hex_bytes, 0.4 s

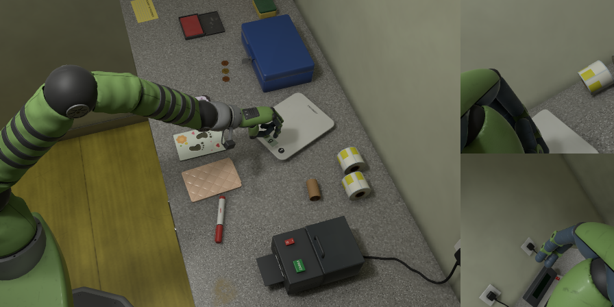R -88 811 186, 66 35 66, 70 1 -71, 118, tips 15 -28 141, 23 110 144, 6 110 144. L 101 1149 848, 43 89 14, -84 45 -29, 0, tips 22 -48 91, 15 -41 144, 6 -33 81. Camera 1221, -2 82 57, 100 2 0

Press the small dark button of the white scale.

8008007FF800800800000800800800800800800800800800849812868800800800FFF800800800800800800800800800
